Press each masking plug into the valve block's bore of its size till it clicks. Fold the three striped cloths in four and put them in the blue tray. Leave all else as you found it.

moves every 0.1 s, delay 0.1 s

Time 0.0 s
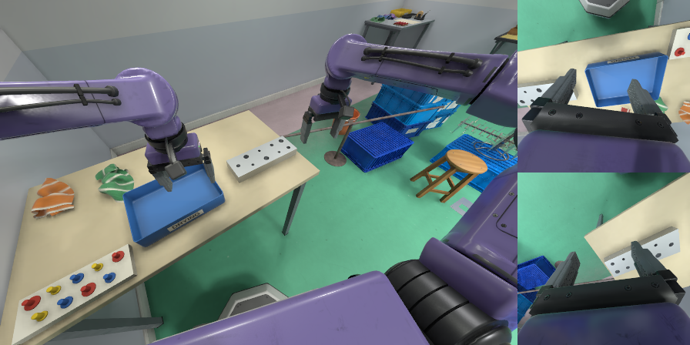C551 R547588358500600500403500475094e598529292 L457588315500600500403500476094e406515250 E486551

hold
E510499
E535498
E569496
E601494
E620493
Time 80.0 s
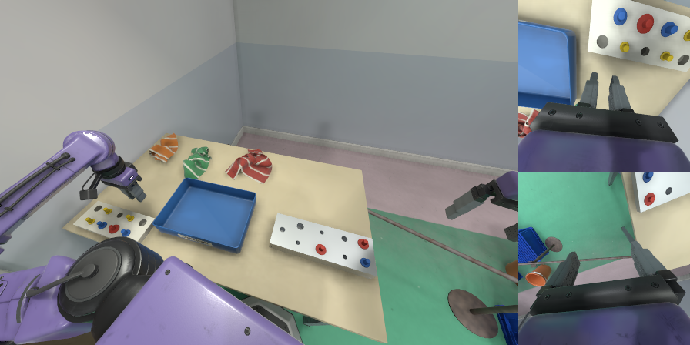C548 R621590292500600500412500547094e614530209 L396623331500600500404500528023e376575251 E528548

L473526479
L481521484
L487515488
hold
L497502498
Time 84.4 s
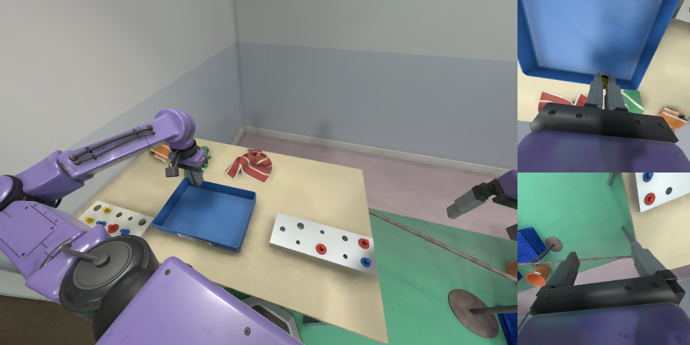C548 R621589292500600500412500547094e614530208 L450615343499600499404500527011e381570293 E528548

L556500486
L555500483
L554500480
L553500478
L552500476
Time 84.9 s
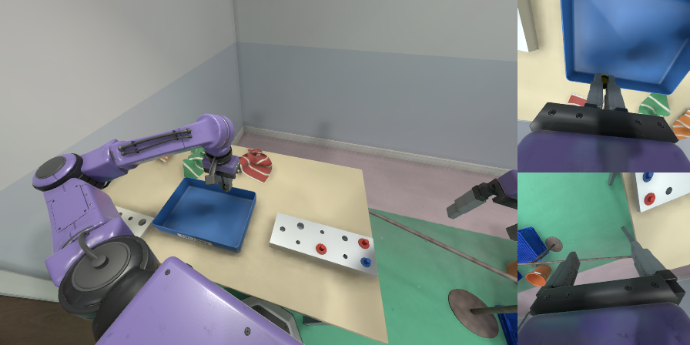C548 R621589292500600500412500547094e614530208 L475615336499600499404500528011e394574313 E528548

L552500475
L551501474
L551501474
Re501500500 L551501473e552500525
L551501472e554499522
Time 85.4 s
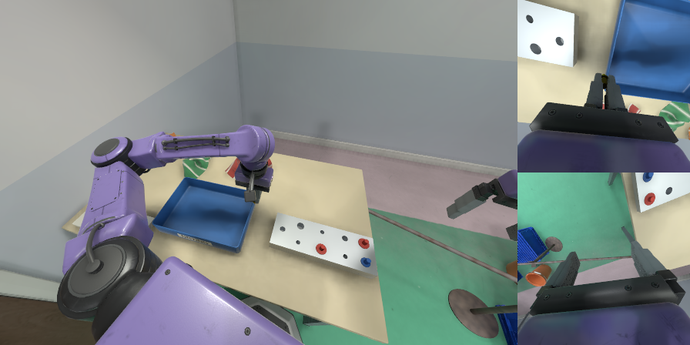C548 R621589292500600500412500547094e614530209 L499615325499600500404499528011e414574328 E528548

L550501471e556500517
L550501472e557498513
L550501472e558498509
L550502471e558498505
L550503471e558499500
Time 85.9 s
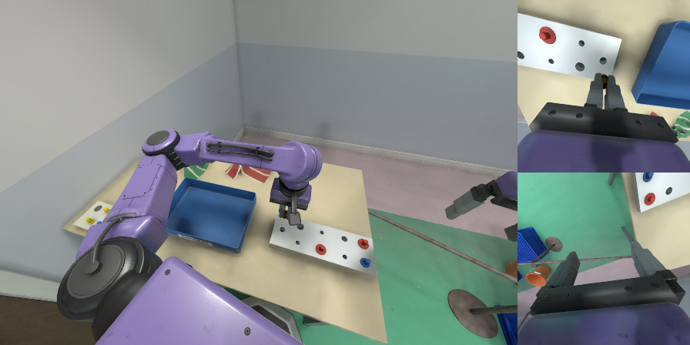C548 R621590292500600500412500547094e614530209 L521617312499600500404499528011e440574336 E528548

L550503472e557499496
L550503473e555497492
L551502473e555498488
L551504474e555502484
L550507476e551505481
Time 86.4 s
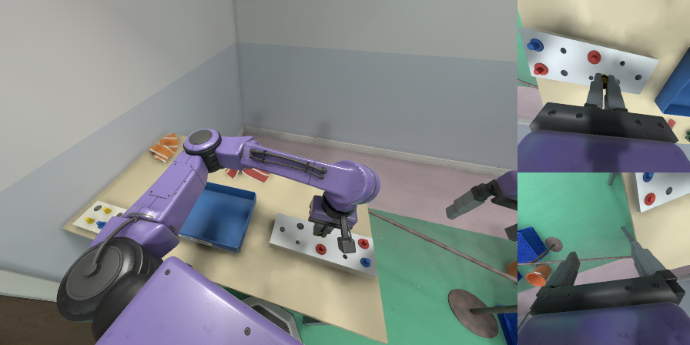C548 R621589292500600500412500547094e614530209 L544618299499600500404499528011e466572334 E528548

L544512479e543507482
L538515483e535510482
L528514488500501499500e526512485
L520511492
L511507496
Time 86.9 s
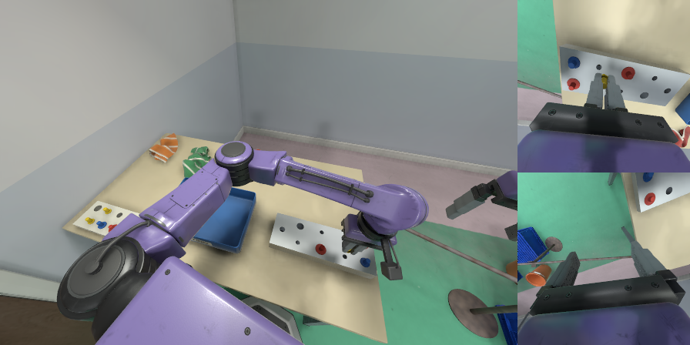C548 R621590292500600500412500547094e614530209 L562623290499600500404499528011e485575326 E528548

hold
L501501500
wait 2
L500501500
L500503499500499500500
L499505499
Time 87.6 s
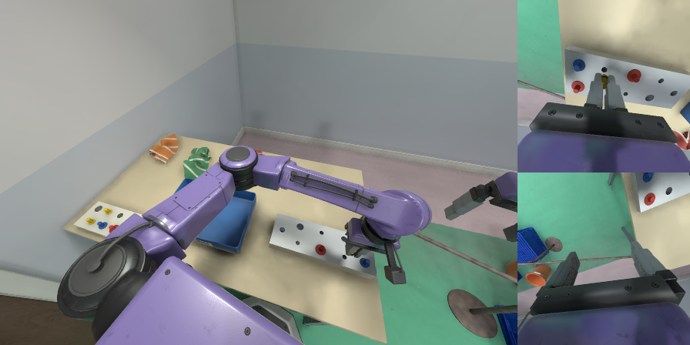C548 R621590292500600500412500547094e614530209 L564625289500600500404500528011e488577324 E528548

L499506499
L499507499
L500507499
L500506500
L500506500
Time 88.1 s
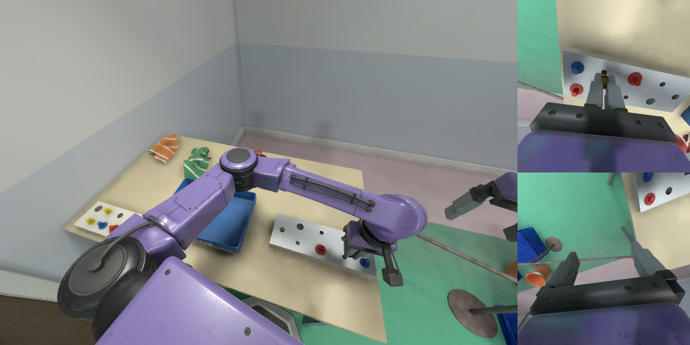C548 R621590292500600500412500547094e614530209 L564628289500600500404500527011e488579324 E528548

L499506500
L499506500
L500506500
L500505500
L500504500e499507500
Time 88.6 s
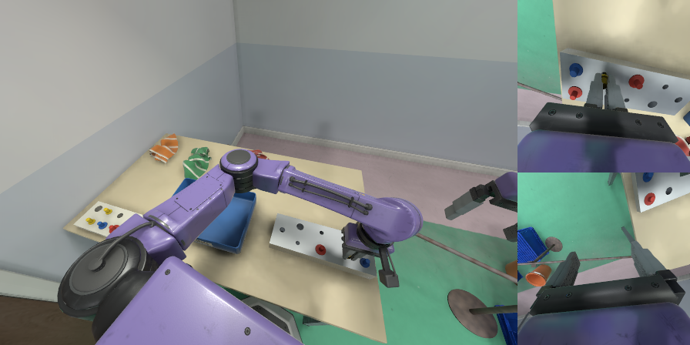C548 R621590292500600500412500547094e614530209 L564631289500600500404500527011e488580324 E528548

L500504500
L500504500
L500504500
L500504500
L500504500
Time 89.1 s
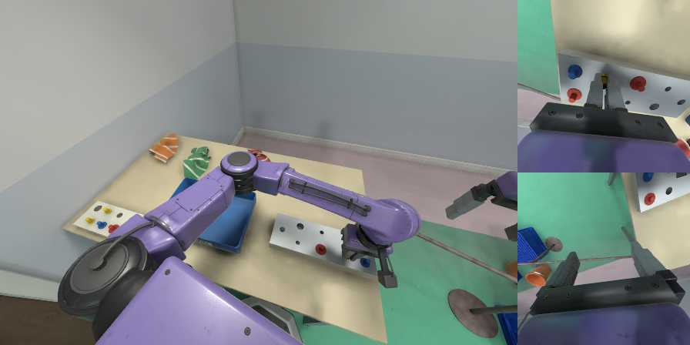C548 R621590292500600500412500547094e614530208 L564632289500600500404500527011e488581324 E528548

L500504500
L500504500
L500504500
hold
hold
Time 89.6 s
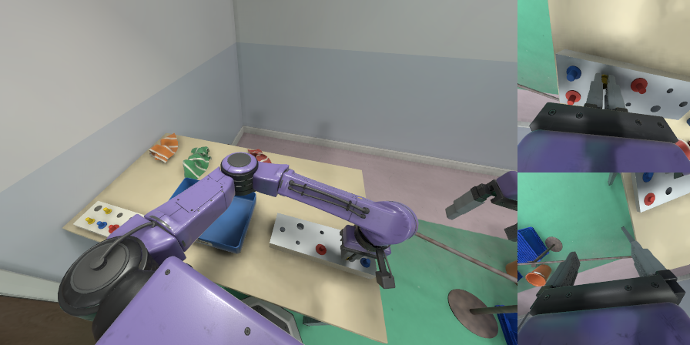C548 R621590292500600500412500547094e614530209 L564634289500600500404500527011e488582324 E528548

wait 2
L500501499
L500502499
L500504499
L500504499
L500504499
L500504499
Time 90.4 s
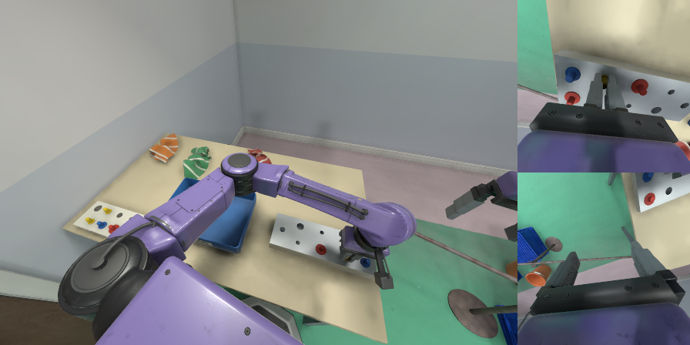C548 R621590292500600500412500547094e614530208 L564635289500600500404500527011e487583324 E528548

L500505499
L500506499
L500507499500500500500
L500509499
L500510500
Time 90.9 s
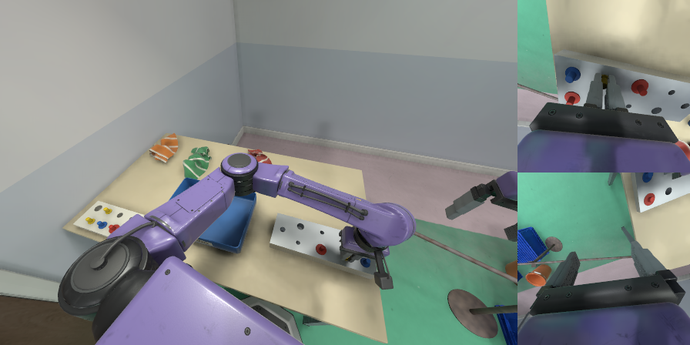C548 R621590292500600500412500547094e614530209 L564635289500600500404500527011e488583324 E528548

L500511500
L500512500
L500514499
L501514499e500512498
L501515499
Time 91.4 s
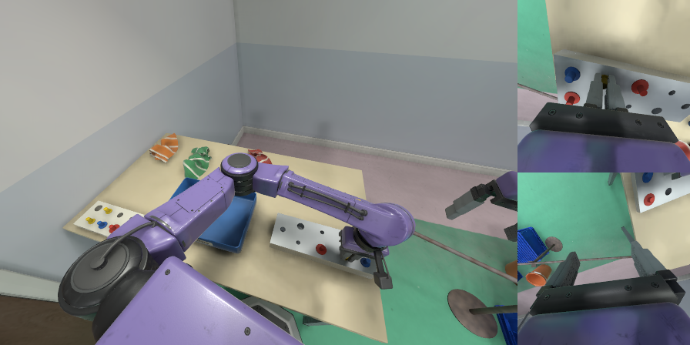C548 R621589292500600500412500547094e615530209 L564635289501600501404500527011e488583324 E528548

L501516499
L501501500
hold
hold
hold
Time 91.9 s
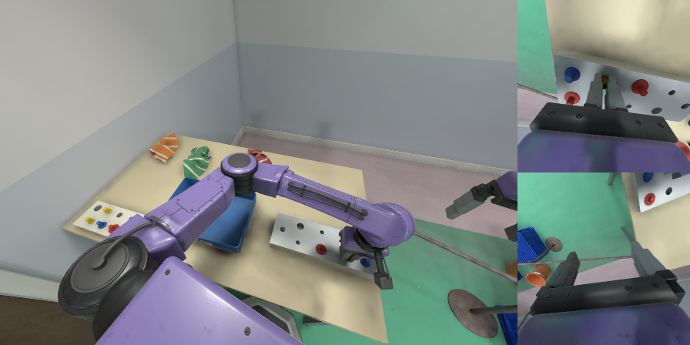C548 R621589292500600500412500547094e614530208 L564635289500600500404500527011e487583324 E528548

hold
hold
L501500499
L501499499
hold
L501498499
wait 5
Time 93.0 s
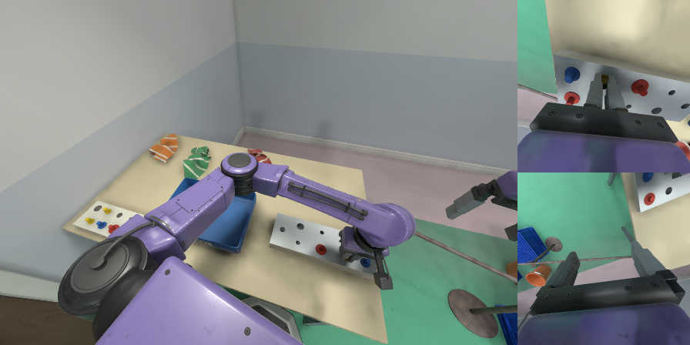C548 R621589292500600500412500547094e614530208 L564635289500600500404500527011e487583324 E528548

L500500500500500500500
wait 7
L500500500500500500515
hold
hold
hold
hold
hold
L500498500
L500491499499500500500
